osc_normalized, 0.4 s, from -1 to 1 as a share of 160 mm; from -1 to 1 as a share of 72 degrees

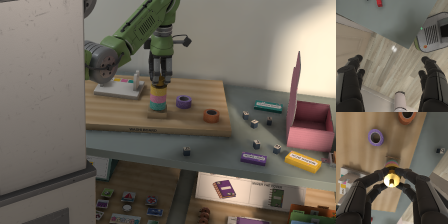R 204 -565 969, 0 0 -100, -92 40 0, 11, tips 19 -13 145, 18 14 145, -18 15 146, -18 -16 146. L 527 -25 986, 5 -12 -99, -93 35 -9, 126, tips 18 74 147, 18 -74 147, -18 -74 147, -18 74 147. Base. Camera -1071 347 1707, 70 -53 -48, -57 -82 6

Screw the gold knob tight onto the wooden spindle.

[0.006, -0.005, -0.043, 0.000, 0.001, -0.055, 1.00, 0.000, 0.000, 0.000, 0.000, 0.000, 0.000, 0.000, 0.000, 0.000, 0.000, 0.000, 0.000, 0.000, 0.000, 0.000, 0.000, 0.000, 0.000, -1.00, 0.000, 0.000, 0.000, 0.000, 0.000, 0.000, 0.000, 0.000, 0.000, 0.000, 0.000, 0.000, 0.000, 0.000, 0.000]
